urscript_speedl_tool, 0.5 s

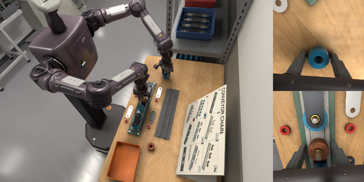R -61 906 593, 0 100 0, 95 0 -30, 54. L 103 927 806, 0 100 0, -46 0 89, 54. Base. Camera 944, -10 80 59, 99 12 0

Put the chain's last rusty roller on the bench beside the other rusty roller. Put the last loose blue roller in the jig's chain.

speedl(in_tool([0.001, 0.001, 0.000, 0.00, -0.01, 0.00]), a=5) # right
rq_move(215) # right
speedl(in_tool([0.001, 0.000, 0.000, 0.00, 0.00, 0.00]), a=5) # left
rq_move(223) # left
set_base([0.000, 0.000, 0.000])
